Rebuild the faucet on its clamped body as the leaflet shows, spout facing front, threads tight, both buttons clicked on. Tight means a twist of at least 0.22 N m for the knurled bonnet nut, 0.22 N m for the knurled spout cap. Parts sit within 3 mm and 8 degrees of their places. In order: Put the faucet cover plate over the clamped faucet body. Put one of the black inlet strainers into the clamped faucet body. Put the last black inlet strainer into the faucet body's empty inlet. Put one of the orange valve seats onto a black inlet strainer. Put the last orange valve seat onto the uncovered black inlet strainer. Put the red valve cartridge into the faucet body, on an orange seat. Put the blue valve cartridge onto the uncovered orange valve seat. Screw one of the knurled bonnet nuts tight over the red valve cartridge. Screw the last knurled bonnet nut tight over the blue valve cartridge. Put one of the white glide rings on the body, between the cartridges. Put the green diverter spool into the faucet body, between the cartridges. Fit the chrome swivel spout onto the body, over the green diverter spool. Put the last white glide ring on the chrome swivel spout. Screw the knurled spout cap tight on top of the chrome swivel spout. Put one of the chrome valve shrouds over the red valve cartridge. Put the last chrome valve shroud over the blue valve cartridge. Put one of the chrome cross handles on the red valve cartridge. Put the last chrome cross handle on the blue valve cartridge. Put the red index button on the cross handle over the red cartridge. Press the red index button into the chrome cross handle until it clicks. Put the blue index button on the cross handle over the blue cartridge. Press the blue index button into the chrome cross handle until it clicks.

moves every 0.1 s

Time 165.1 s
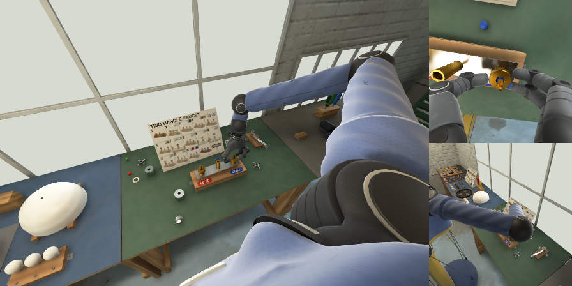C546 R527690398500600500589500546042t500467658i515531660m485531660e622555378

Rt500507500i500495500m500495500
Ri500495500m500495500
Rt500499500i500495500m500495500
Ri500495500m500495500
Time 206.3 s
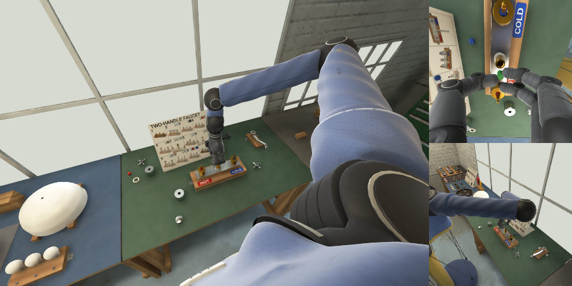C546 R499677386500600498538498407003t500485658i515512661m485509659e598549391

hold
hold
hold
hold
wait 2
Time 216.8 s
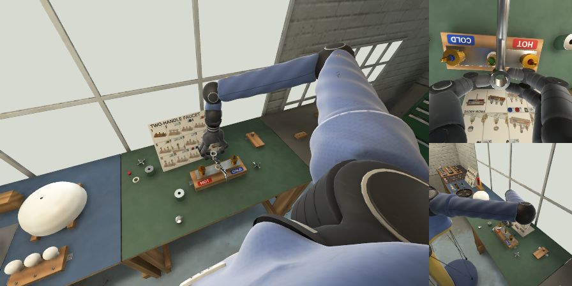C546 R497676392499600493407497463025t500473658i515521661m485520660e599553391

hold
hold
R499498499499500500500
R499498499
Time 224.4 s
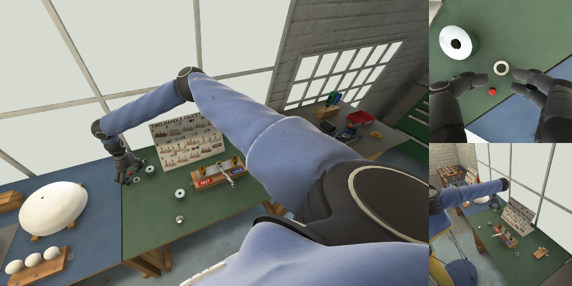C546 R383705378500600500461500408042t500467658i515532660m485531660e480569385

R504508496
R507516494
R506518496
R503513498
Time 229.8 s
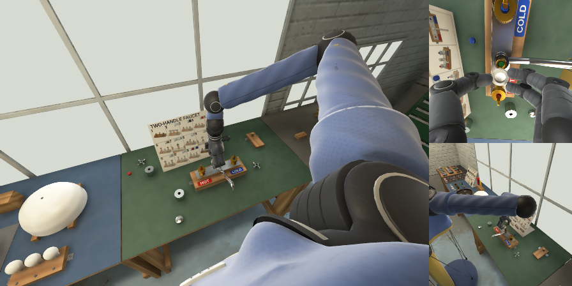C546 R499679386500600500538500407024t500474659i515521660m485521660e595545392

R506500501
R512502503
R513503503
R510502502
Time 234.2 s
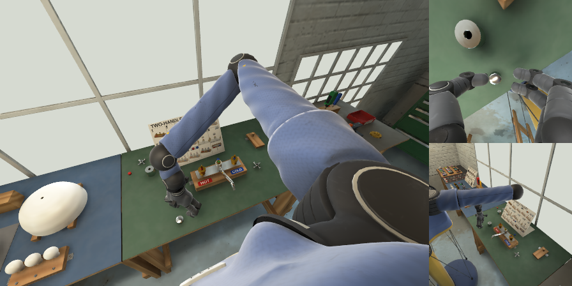C546 R461696325501600500595499468044t500466659i515533661m485532660e523565400

R483518474500490501500
R491514485500494501500
R497511493
R499506498
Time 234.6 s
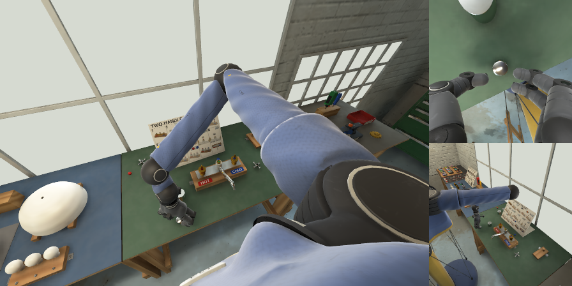C546 R457703318500600500598500478044t500466659i515533661m485532660e513571398

hold
hold
hold
hold
R501504503
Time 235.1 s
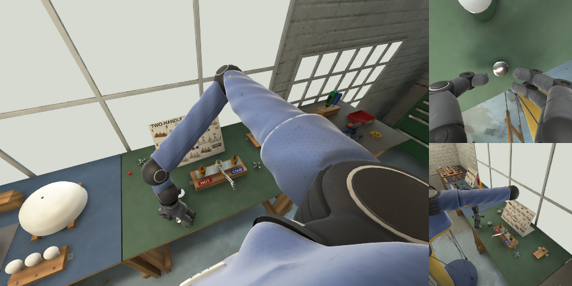C546 R456704318500600500597500478044t500466659i515533661m485532660e513572398

R501509506
R501512505
R500513502
R499512500
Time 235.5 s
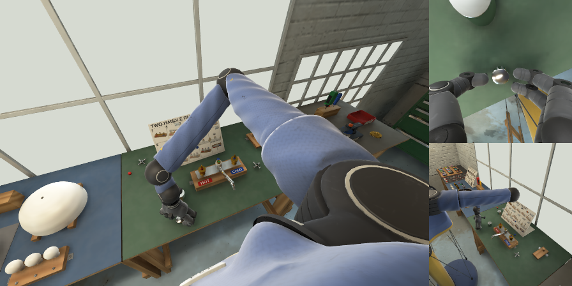C546 R457709320500600500597500478044t500466659i515533661m485532660e515576398

R500509498
R500504498
hold
hold
Rt500506500i500495500m500495500
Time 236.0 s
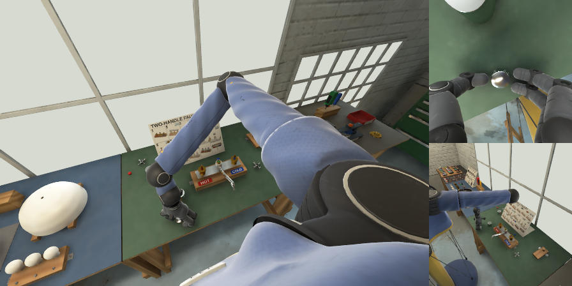C546 R457712320500600500597500478044t500466659i515533661m485532660e516578397

Rt500507500i500494500
Rm500495500
Rt500503500i500494500m500495500
R500499499t500497500i500494500m500495500
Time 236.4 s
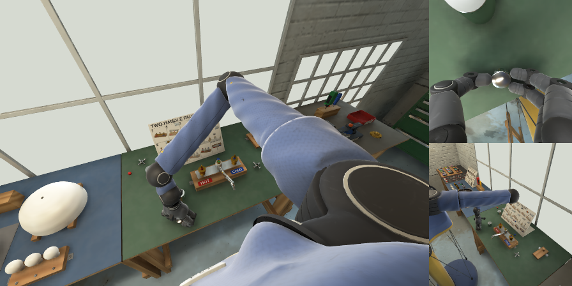C546 R457712320500600500597500478031t500473659i515526661m485527660e516578397

Ri500494500m500495500
Ri500499500m500495500
Rm500495500
Rm500495500
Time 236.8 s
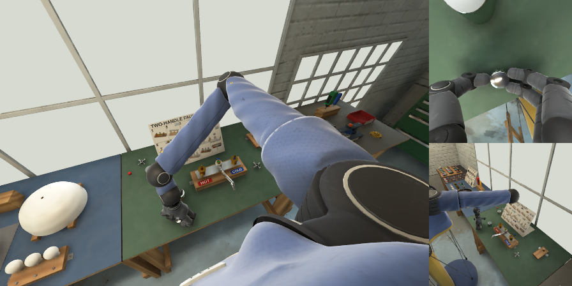C546 R457712320500600500597500478030t500469659i515523661m485521660e516578397

Rt500504499i500497499m500499499
Rt500507498i500495498m500498498
Ri500495498
R500497499m500497498
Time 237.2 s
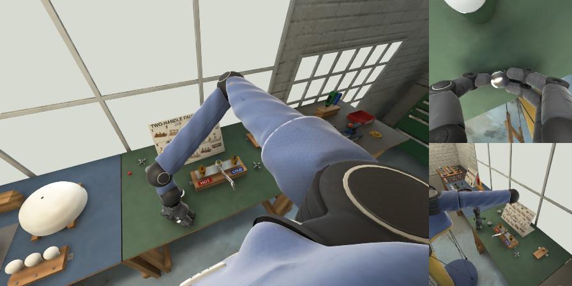C546 R457712320500600500597500478026t500472659i515521660m485521660e516578397

R503490502500498500500t500505498i500496498m500495498
R507482507500496500500t500506498i500495498e513481505
R516475518500492500500
R525472528500487500500t500508497i500493497m500493497
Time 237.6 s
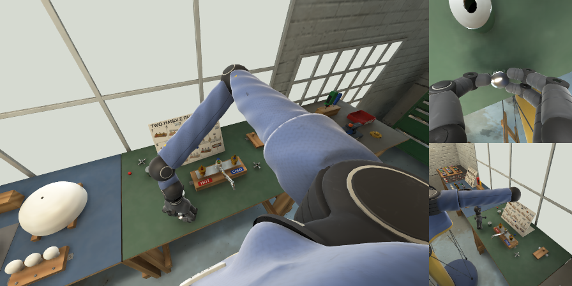C546 R461705325499600500599500484026t500472659i515521660m485521660e522570400

R532474536500484500500t500509497i500492497m500492497
R536476541500482499500t500510496m500491496
R537477543500481499500i500491496e569470501
R536477542500482500500e570471497
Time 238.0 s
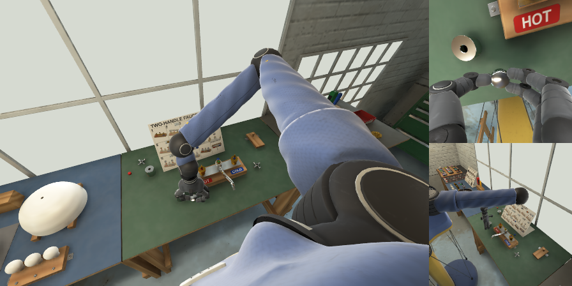C546 R475695343500600499599500511025t500473659i515521661m485521660e550558402

R536477542501482500500e568476493
R537478542501481499500e568481488
R536477543501481499500e566481485
R536478542500481499500
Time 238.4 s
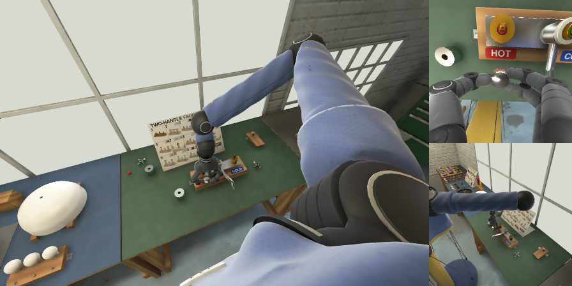C546 R492685362500600500592501539025t500473659i515521661m485521660e580547397

R534478541500482500500e562497479
R533483537501483499500e557505479
R528486533501486499500
R521492525501489499500
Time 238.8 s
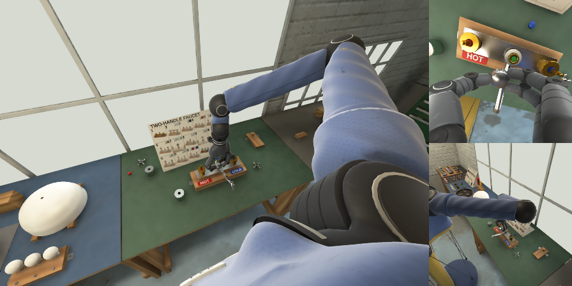C546 R505678379500600499580501560025t500473659i515521661m485521660e603547388

R513499516501493499500
R506504506501496500500
R502503502
hold
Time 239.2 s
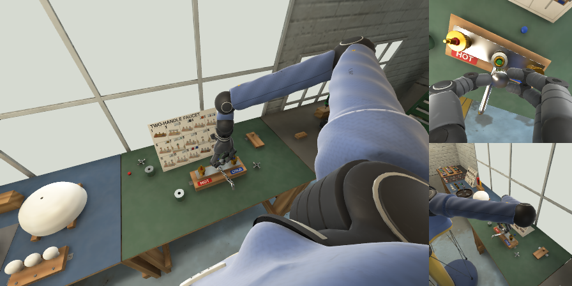C546 R509679384500600500575501566025t500473659i515521661m485521660e608548386

R500498498500500499500
hold
hold
hold
hold
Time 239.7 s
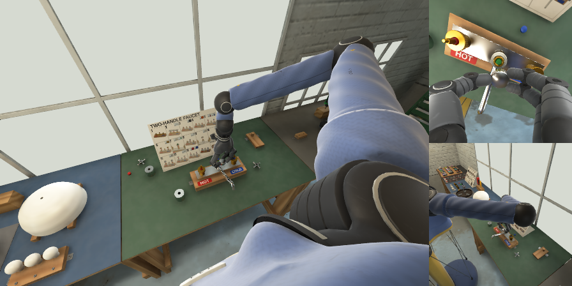C546 R510679384500600500575500566025t500473659i515521661m485521660e607547386

hold
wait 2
R493501504
R487503509
R486503510
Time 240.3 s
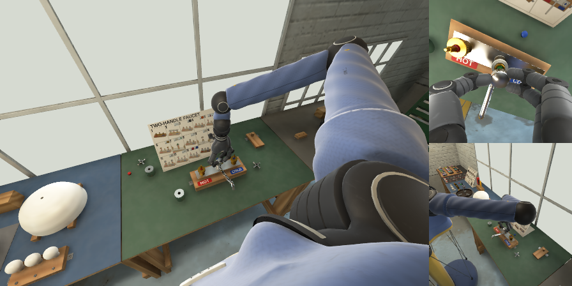C546 R506681387500600499575500566025t500473659i515521661m485521660e603548388

R490502507
R495501503
R499502500e501500500
R500503498e501500500
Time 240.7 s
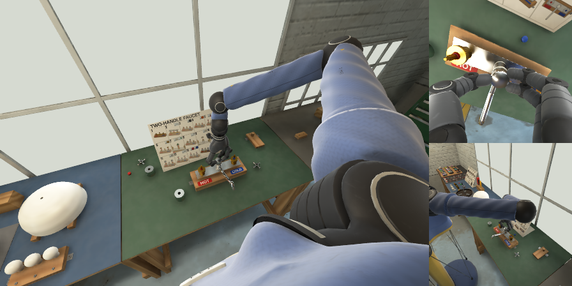C546 R504682389500600500575500566025t500473659i515520660m485521660e601548389

R500503498
hold
hold
R500502498500517501500
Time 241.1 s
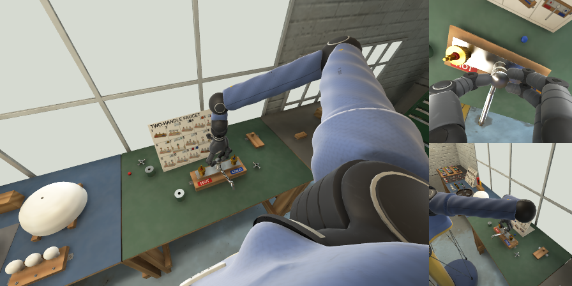C546 R504683389501600500577499564025t500473659i515520660m485521660e600548390

R500501497500535501500
R500501497499543501500e504504498
R499501497499546500500
R499501497499547500500
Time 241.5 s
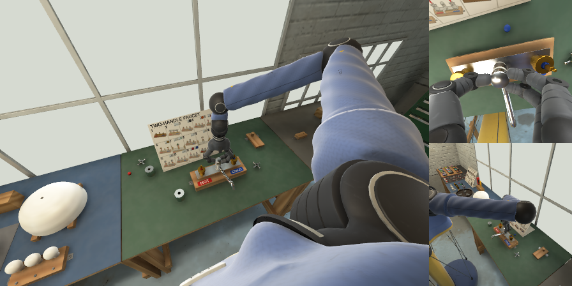C546 R504682389500600500600500504025t500473659i515520660m485521660e601549390

R499501497500547501500
R499501497500548501500e504505498
R499501497500547501500
R499501498500547500500
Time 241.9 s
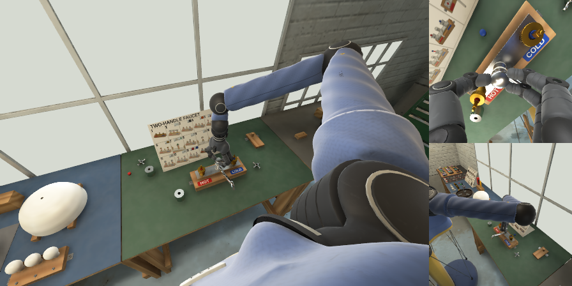C546 R504683388500600500578500438025t500473659i515520660m485521660e602551389

R499500498500548500500
R498500498500548501500e503504498
R499500498500547501500
R499500498500547501500
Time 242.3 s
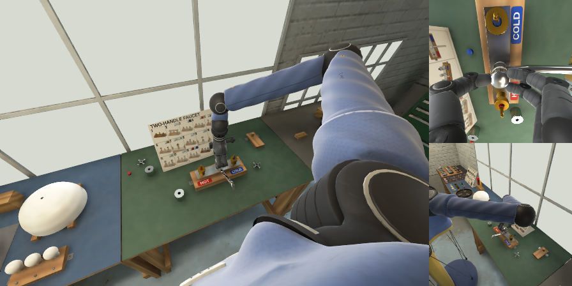C546 R504683388500600500518500402025t500473659i515520660m485521660e603553389

R499500499500548500500
R499500499500548500500e501504500
R499500499500547500500
R499500499500547500500
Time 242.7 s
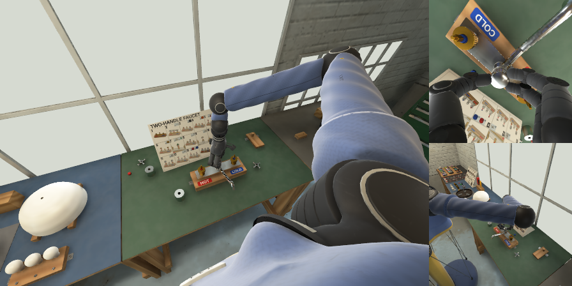C546 R504683388500600500449500414025t500473659i515520660m485521660e603555389

R499500499500547500500e503504499
R499500499501547500500
R499499499501548500500
R500499500500548500500e502503499
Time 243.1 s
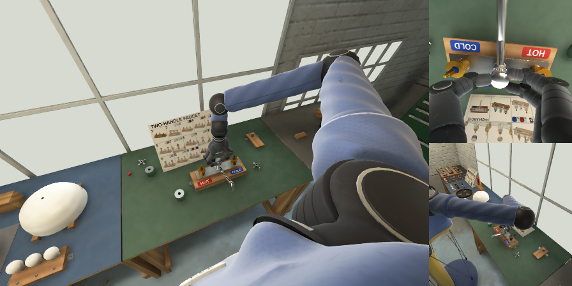C546 R504683388500600500405500469025t500473659i515520660m485521660e604557389

R500499500500547500500
R500499500500547500500
R500499499500547500500e502503499
R501499499500547500500
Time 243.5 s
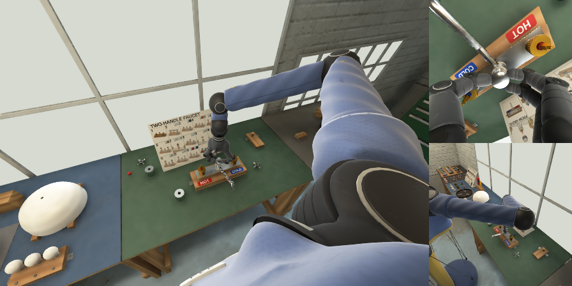C546 R504683389500600500408500539025t500473659i515520660m485521660e604557388

R501499499500547500500
R501499499500546500500e501502499
R501499499500545500500
R501499499499542500500
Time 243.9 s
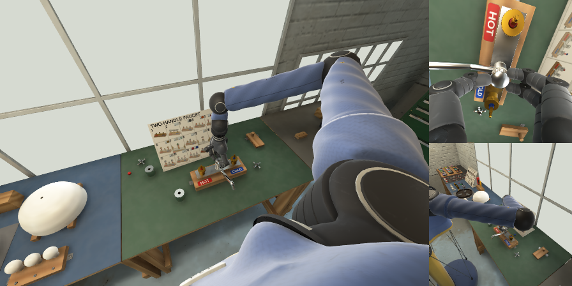C546 R504682389500600500454500589025t500473659i515520660m485521660e605558388

R501499499499528500500
R501499499500511500500
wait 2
Rt500506498i500494498m500494498
Rt500501499i500499499m500499499
Rt500499500i500501500m500501500
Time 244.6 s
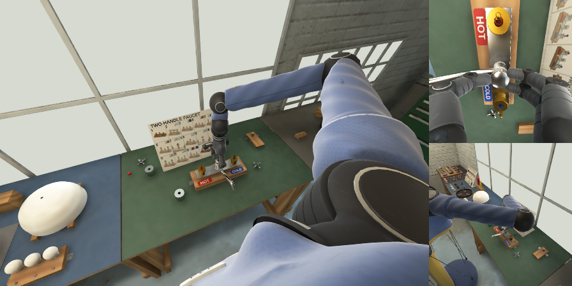C546 R504682389500600500470500596026t500472659i515521660m485521660e605559388

Rt500498500i500503500m500503500
Rt500497500i500504500m500504500
Rt500495500i500507500m500507500
R499498498500500500500i500507500m500506500
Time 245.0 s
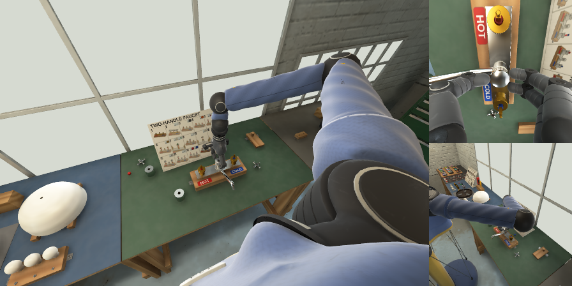C546 R504683389500600500470500595036t500468659i515526660m485526660e605559388

Rt500499500i500504500
R499498498500495500500t500502500
R499499498500479500500t500503500
R499499498500465500500e500497500
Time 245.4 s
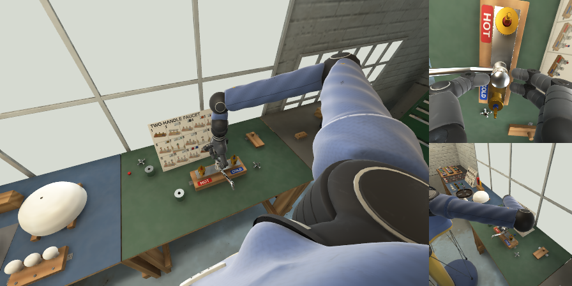C546 R504683389500600500451500587038t500469659i515529660m485529660e605559388

R499498498501457500500
R499498498501454500500
R500499498500454499500e499497501
R500499498500454499500
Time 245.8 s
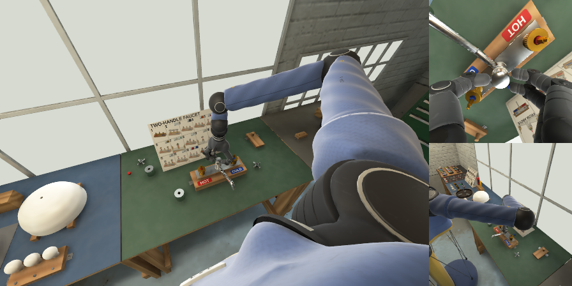C546 R504682389500600500406500535037t500469659i515529660m485529660e604556388

R499498498501453500500
R499498498501453500500e502497499
R500499498500453500500
R500499498500453500500
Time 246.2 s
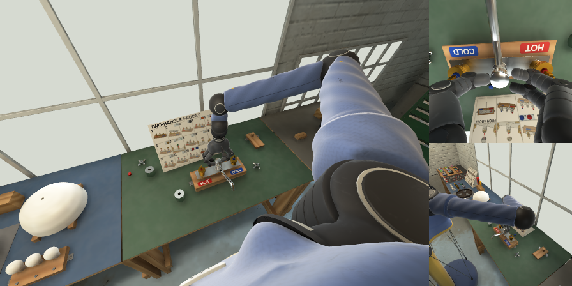C546 R504684388500600500406500465037t500469659i515529660m485529660e603557388

R500499498500453500500e502496500
R499498499501453500500
R499498499501453500500
R500498498500454500500
